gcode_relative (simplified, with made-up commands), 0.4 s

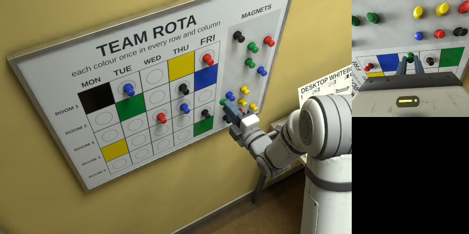R 631 30 1137, 94 33 0, -1 1 -100, 19. Camera 19 246 1880, 63 -5 -78, -13 -99 -4

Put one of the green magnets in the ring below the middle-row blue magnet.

G91 G1 X-23.7 Y74.0 Z-44.4 A0.0 B0.0 C0.0 S18.3
